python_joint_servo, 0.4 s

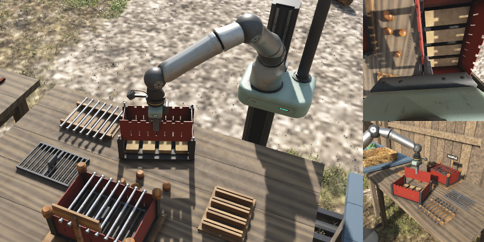R joints 10 45 -35 77 27 65 21, 570 -308 185, 0 0 -100, -93 -37 0, 3. Torso joints 582. Base. Camera 1513 135 1189, -69 -25 -68, -37 93 3
arm.servo_j([0.166, 0.792, -0.606, 1.349, 0.465, 1.142, 0.365])
arm.gripper.move(0.003)
torso.move(0.582)
base.move(0.000, 0.000, 0.000)

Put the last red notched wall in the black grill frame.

arm.servo_j([0.170, 0.809, -0.596, 1.365, 0.474, 1.109, 0.358])
arm.gripper.move(0.000)
